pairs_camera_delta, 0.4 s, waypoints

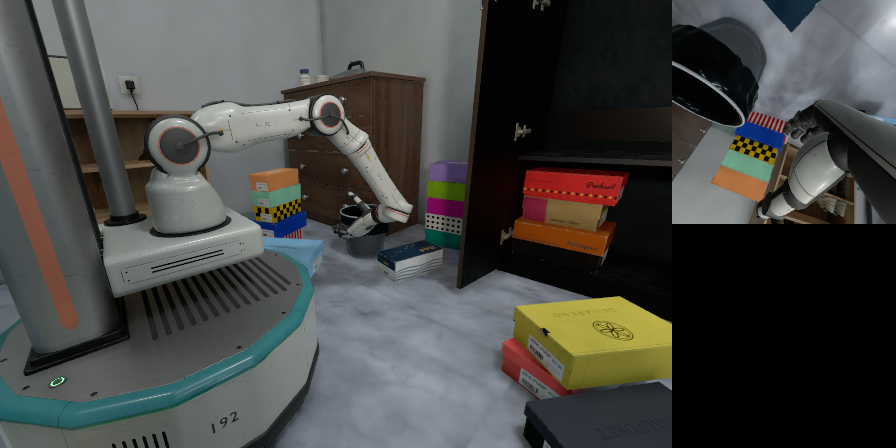R 42 -54 1254, -59 -47 65, -24 88 41, 128, tips 21 -8 176, 30 141 178, 6 141 178, -18 141 172, -38 136 151. Base. Camera 614, -4 -95 -31

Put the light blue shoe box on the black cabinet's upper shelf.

position x=-22 y=+113 z=-66 rotation rx=-2.1 ry=-16.6 rz=-19.0 grip=-1 index index_x=+1 index_y=+0 index_z=+0 middle middle_x=+0 middle_y=+0 middle_z=+0 ring ring_x=+0 ring_y=+0 ring_z=+0 little little_x=-1 little_y=+4 little_z=-2
